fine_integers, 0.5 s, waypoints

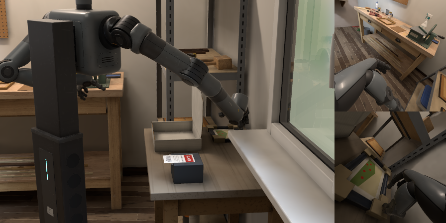R 652 -368 46, 30 -8 -95, 75 64 18, 26, tips 17 17 123, 26 75 125, 6 44 74, -13 40 66. L 298 297 188, 74 -1 -68, 26 -92 30, 96, tips 17 13 122, 29 -106 123, 6 -107 125, -18 -107 121. Base. Camera -1018 -1499 699, 69 67 -27, 70 -72 0
65221,-36834,4647,12171,25534,843,2600,1663,1697,12284,2613,7539,12468,560,4355,7429,-1308,3990,6622,29828,29694,18818,26720,5427,11694,9600,1685,1262,12196,2906,-10596,12350,560,-10688,12460,-1799,-10703,12098,0,0,0

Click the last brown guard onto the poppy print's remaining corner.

65287,-36756,3702,12120,25520,864,2499,1656,1744,12382,2619,7545,12465,560,4357,7442,-1324,3997,6596,29757,29659,18837,26716,5431,11705,9600,1683,1261,12197,2905,-10594,12350,560,-10685,12460,-1799,-10704,12098,-8,-1,-1
